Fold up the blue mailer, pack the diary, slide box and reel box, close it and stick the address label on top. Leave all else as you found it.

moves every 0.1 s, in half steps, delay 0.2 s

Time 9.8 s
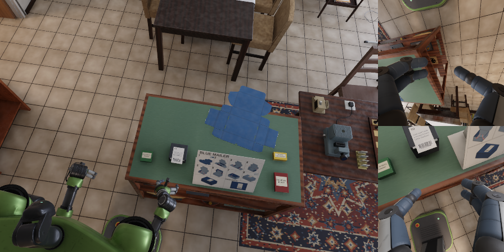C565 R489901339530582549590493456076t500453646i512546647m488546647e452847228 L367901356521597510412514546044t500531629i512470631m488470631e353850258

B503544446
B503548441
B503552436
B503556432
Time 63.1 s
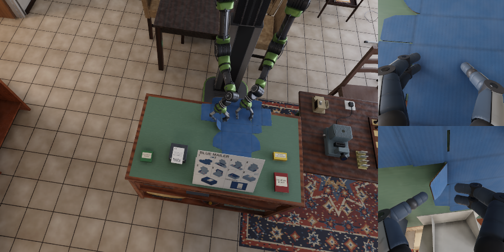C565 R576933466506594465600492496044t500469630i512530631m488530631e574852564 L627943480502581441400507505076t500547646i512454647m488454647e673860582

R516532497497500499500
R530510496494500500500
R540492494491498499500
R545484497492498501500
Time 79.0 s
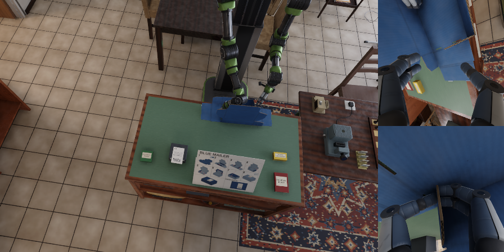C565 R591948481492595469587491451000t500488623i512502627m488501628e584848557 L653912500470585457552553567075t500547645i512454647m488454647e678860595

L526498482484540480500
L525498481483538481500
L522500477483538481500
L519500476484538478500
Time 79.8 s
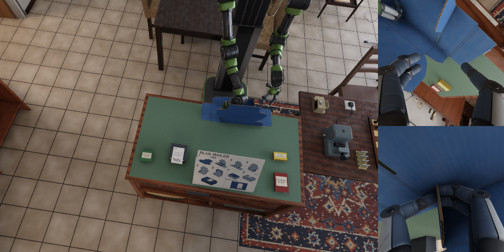C565 R591948481492595469587491451000t500488623i512502627m488501628e584848557 L662911493469584455586545524076t500547645i512454647m488454647e678860599

L506500462483538481500
L505502460483538481500
L502504457485540482500
L501506455485540482500
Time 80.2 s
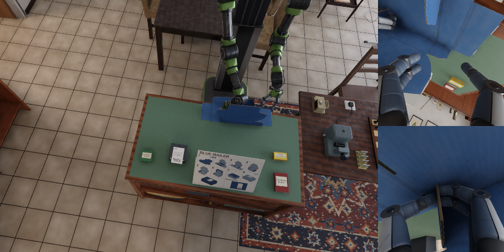C565 R591948481492595469587491451000t500488623i512502627m488501628e584848557 L664911487467583454594535495076t500547645i512454647m488454647e678860598

L496510453485540482500
L492516454483540483500
L485524452484540485500
L477536453484540485500
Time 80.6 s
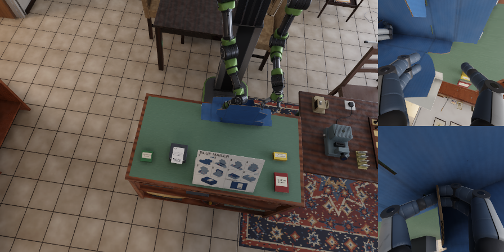C565 R591948481492595469587491451000t500488623i512502627m488501628e584848557 L663912480465583455593525473076t500547645i512454647m488454647e678860595

L463556456484540485500
L449574459485538486500
L439586465488530489500
L434584470492520494500
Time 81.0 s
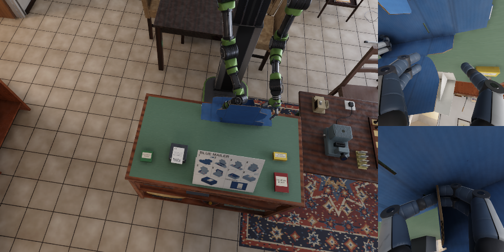C565 R591948481492595469587491451000t500488623i512502627m488501628e584848557 L658920472462582457584511447076t500547645i512454647m488454647e677860589

L441572478
L454554485497504499500
L471532491499502498500
L486516496
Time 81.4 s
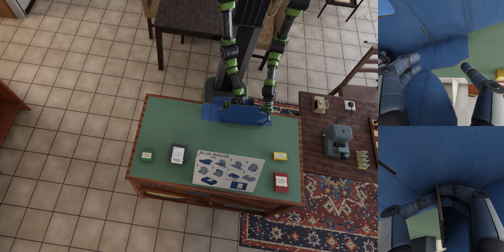C565 R591948481492595469587491451000t500488623i512502627m488501628e584848557 L648933468460581457579507439076t500547645i512454647m488454647e675860582

hold
hold
hold
L500502519500498500500
L500502540498496501500
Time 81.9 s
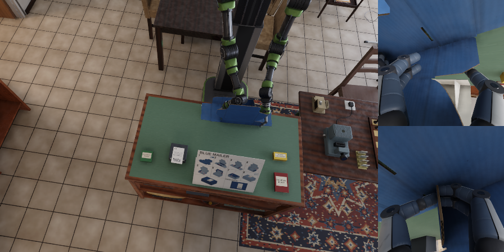C565 R591948481492595469587491451000t500488623i512502627m488501628e584848557 L646935468461581457579506439076t500547645i512454647m488454647e674859581

L495504563498494501500
L486504573498494501500
L470504572t500499500
L455504565499498498500
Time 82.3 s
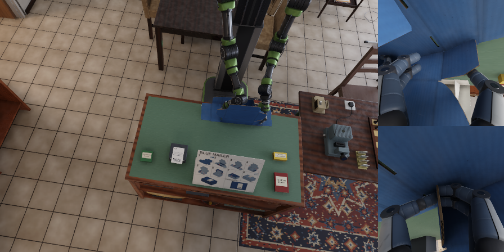C565 R591948481492595469587491451000t500488623i512502627m488501628e584848557 L646935475461581455580505441077t500548645i512454647m488454647e675860586

L441504549501502497500
L428504530503506497500
L423502504506508500500
L422500483508510504500
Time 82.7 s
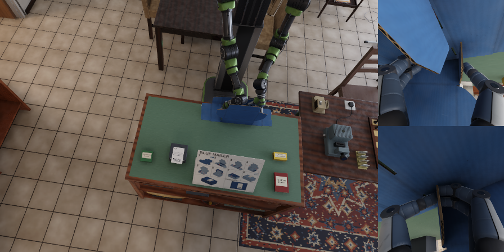C565 R591948481492595469587491451000t500488623i512502627m488501628e584848557 L637935486463581455580504441077t500548645i512454647m488454647e678860594

L436498470508510506500t500498501
L452496466508510506500
L471496472506508504500
hold
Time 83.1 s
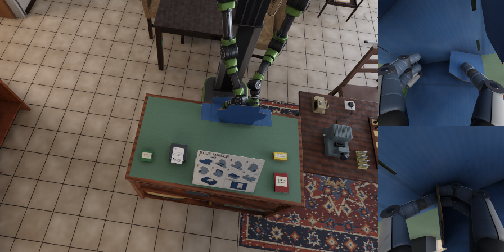C565 R591948481492595469587491451000t500488623i512502627m488501628e584848557 L626935484459582460578508437076t500547646i512454647m488454647e675860589

Lt500499500
hold
hold
L508480499t500494493i500508492m500508491
L522456503501500502500t500489486i500512487m500512486
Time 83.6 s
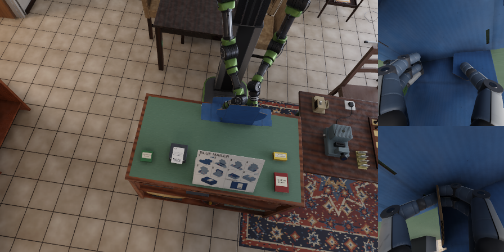C565 R591948481492595469587491451000t500488623i512502627m488501628e584848557 L623934482457582463576510435075t500546646i512454647m488454647e673860585

L543440508502494506500t500488485i500512486m500512486
L563440511505486509500t500495496i500501500m500501500
L579450514507476514500t500491497i500506498m500506498
L590460515511468519500t500484494i500513495m500513495
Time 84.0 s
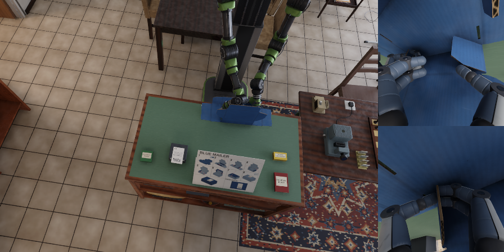C565 R591948481492595469587491451000t500488623i512502627m488501628e584848557 L630926483456582462577513438049t500533632i512467634m488467634e677860591

L588472513512462523500t500499496i500502494m500502495
L581476512512460523500t500503498i500497497m500497498
L571482509512460523500t500508501i500495500m500495500
L563484505512460523500
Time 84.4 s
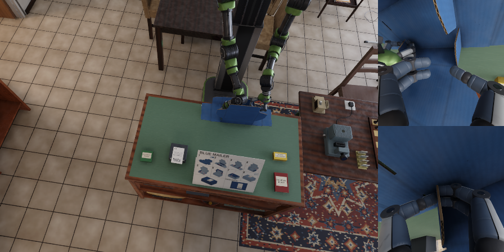C565 R591948481492595469587491451000t500488623i512502627m488501628e584848557 L643920485454579459585525453035t500526629i512473631m488473631e679860597

L556488503512460523500t500502500
L549490502512458523500
L545492501514458522500
L540494500514458522500
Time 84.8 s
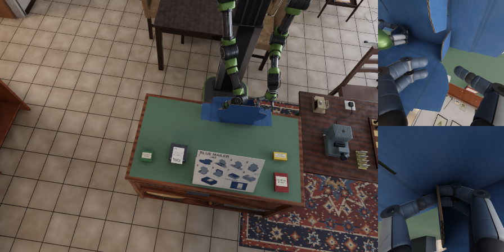C565 R591948481492595469587491451000t500488623i512502627m488501628e584848557 L654917487454575453589540477044t500531630i512470631m488470631e679860601

L538494499514460521500
L533496499514460521500
L531498497512460521500
L527500497512458523500
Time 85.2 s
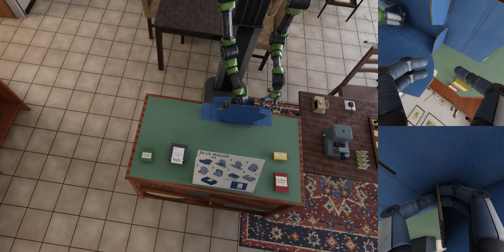C565 R591948481492595469587491451000t500488623i512502627m488501628e584848557 L662915487456573447584554505044t500531629i512470631m488470631e678860601

L524502496512458523500
L521502494514460522500
L521504494514460521500
L520506495514460521500
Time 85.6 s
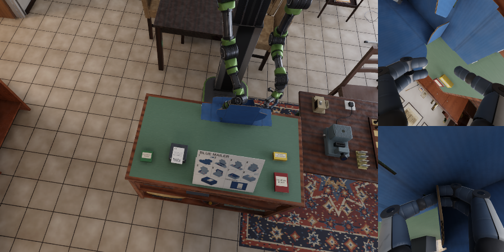C565 R591948481492595469587491451000t500488623i512502627m488501628e584848557 L666915487460571442572564529044t500531629i512470631m488470631e677860600

L518506496512458521500
L515506495512458521500
L513508493512458521500
L513508493512458521500
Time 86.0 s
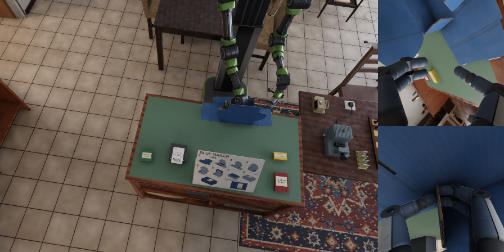C565 R591948481492595469587491451000t500488623i512502627m488501628e584848557 L670915487466571438553569549044t500531629i512470631m488470631e677860598

L511510494512458521500
L511512494512458521500
L509514495512458521500
L508514493514460521500
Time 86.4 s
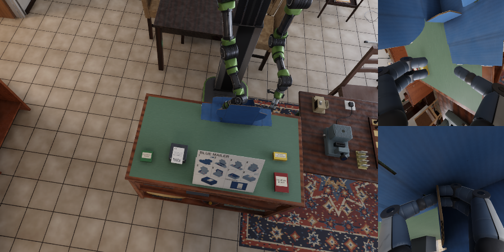C565 R591948481492595469587491451000t500488623i512502627m488501628e584848557 L672917486473571435530570564044t500531629i512470631m488470631e677860596

L506514492514460521500
L506514492516460520500
L504516492519458517500
L504518492521460516500
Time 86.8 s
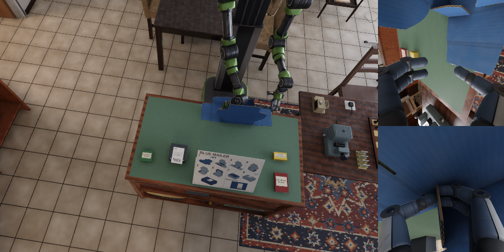C565 R591948481492595469587491451000t500488623i512502627m488501628e584848557 L674919485480573435504567574044t500531629i512470631m488470631e677860593

L504518492522460515500
L504520492523460517500
L502520493523460517500
L501522491523462517500
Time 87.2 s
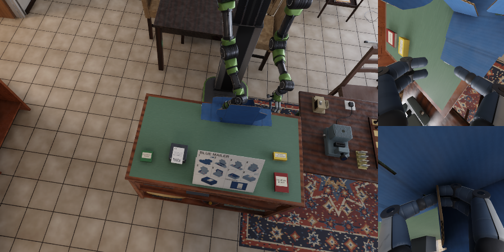C565 R591948481492595469587491451000t500488623i512502627m488501628e584848557 L675922484488580441479557580044t500531629i512470631m488470631e677860588

L502522493523462517500
L501524491521460518500
L502524493521460518500
L502526493521460518500
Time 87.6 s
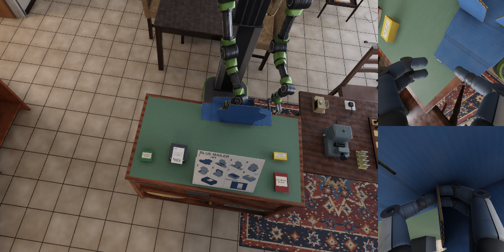C565 R591948481492595469587491451000t500488623i512502627m488501628e584848557 L675926484493586449455542579044t500531629i512470631m488470631e678860582

L502526495521462518500
L502526493521462518500
L502526495521462518500
L504524494519462517500
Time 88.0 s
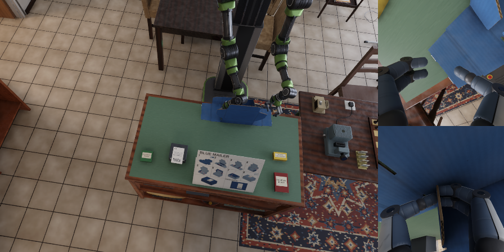C565 R591948481492595469587491451000t500488623i512502627m488501628e584848557 L676930483494590458436529571044t500531629i512470631m488470631e679859578

L502524495519464517500
L502520495516468515500
L501514496512480511500
L501508497506490506500
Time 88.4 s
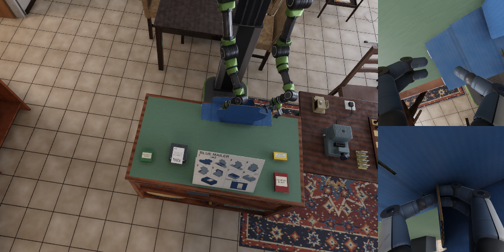C565 R591948481492595469587491451000t500488623i512502627m488501628e584848557 L676934483493594468418512556044t500531629i512470631m488470631e680858573

hold
hold
hold
L499508496504490505500
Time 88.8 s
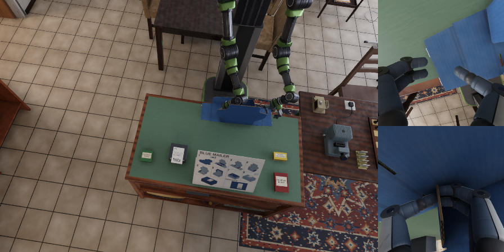C565 R591948481492595469587491451000t500488623i512502627m488501628e584848557 L677935483491595470415509552044t500531629i512470631m488470631e681858571

L501514496510480509500
L502516495513474512500
L503516497514474514500
L502516495514474514500
L502516495514476514500
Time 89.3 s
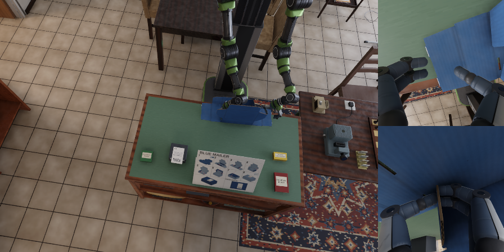C565 R591948481492595469587491451000t500488623i512502627m488501628e584848557 L677937483489596474410501543044t500531629i512470631m488470631e682857569

L502516495513478512500
L502514495510478511500
L502512495510480511500
L501514497510480511500
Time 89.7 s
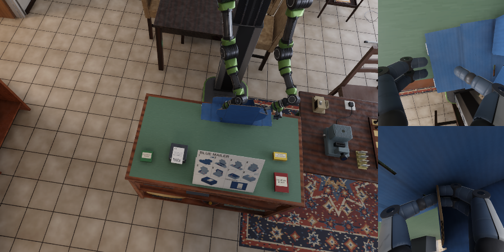C565 R591948481492595469587491451000t500488623i512502627m488501628e584848557 L677939482485597479405492531044t500531629i512470631m488470631e683856566

L503512497510482511500
L502512495510482511500
L502514495510484509500
L499516496508484510500
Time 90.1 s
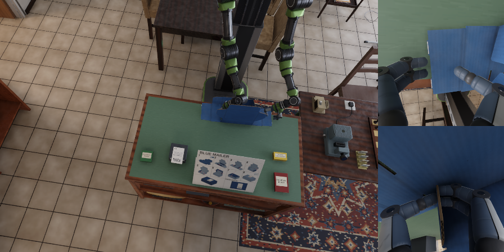C565 R591948481492595469587491451000t500488623i512502627m488501628e584848557 L678941482481597483403484519044t500531629i512470631m488470631e685856564

L499522496506488506500
L499526496
L499522498
hold
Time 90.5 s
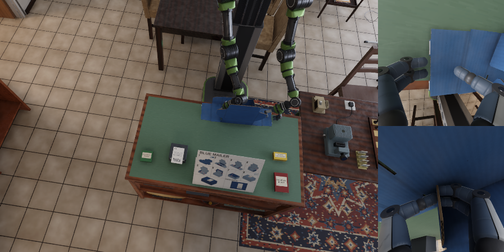C565 R591948481492595469587491451000t500488623i512502627m488501628e584848557 L678944481477596486403478509044t500531629i512470631m488470631e686854561

L489504500
L477502500
L468502501
L468500501
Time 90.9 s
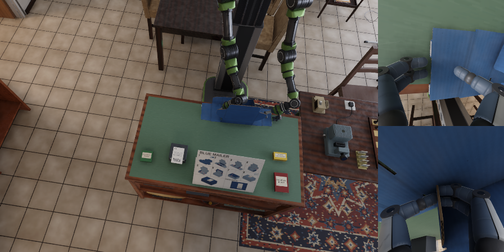C565 R591948481492595469587491451000t500488623i512502627m488501628e584848557 L677947482477596486403477508044t500531629i512470631m488470631e686854559

L475502501
hold
Lm500510499
Lm500512499
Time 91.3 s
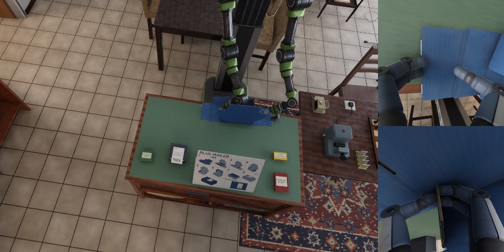C565 R591948481492595469587491451000t500488623i512502627m488501628e584848557 L674946482477596486403478508048t500531629i512470631m488462631e685855561

Lm500514499
Lm500516499
L491502499m500517498
L489498500m500519498
L489492500m500520497
L489488500m500521496
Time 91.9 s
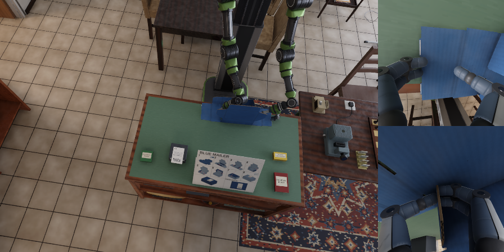C565 R591948481492595469587491451000t500488623i512502627m488501628e584848557 L674946482478596486403478508048t500531629i512470631m488462632e685855561

L487484498m500523494
L485482499m500524493
L483480500501500504500m500525492
L483480500501500508500m500527491
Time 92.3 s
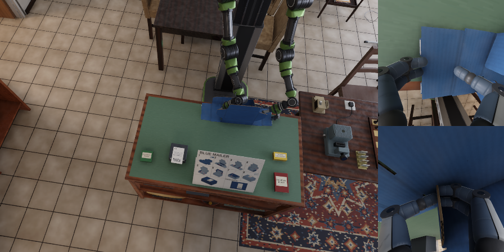C565 R591948481492595469587491451000t500488623i512502627m488501628e584848557 L674944482477596486403478508048t500531629i512470631m488462633e684855562

L481480500501500510500m500528490
L481480500500500513500m500529489
L479482501501502515500m500529489
L479484501502502516500m500528490
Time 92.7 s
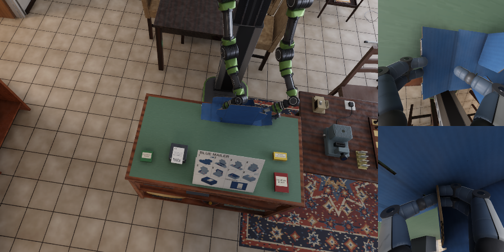C565 R591948481492595469587491451000t500488623i512502627m488501628e584848557 L673939482474596486403475508047t500531629i512470631m488465631e684856564

L479488501502502518500m500526492
L480492503502502518500
L480492503502502518500i500494503m500519496
L487484498502502518500i500498500m500491505
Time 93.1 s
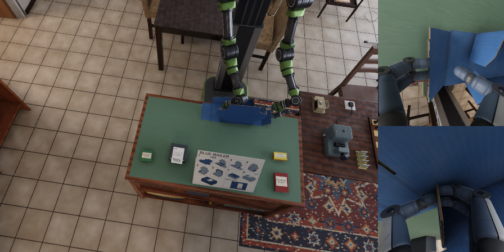C565 R591948481492595469587491451000t500488623i512502627m488501628e584848557 L670935482466593488406467509035t500531629i512472630m488486623e685855563

L491480499502502518500m500481508
L493482498502502518500m500481507
L495486498501502515500
hold
